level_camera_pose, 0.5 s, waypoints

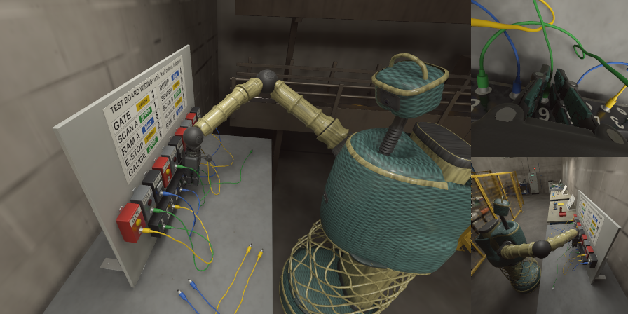R -185 732 819, -7 99 -11, -12 -12 -99, 12. Base. Camera 831, 1 58 81, 100 -2 0
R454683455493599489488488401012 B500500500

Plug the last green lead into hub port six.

R452683455491599489488488401006
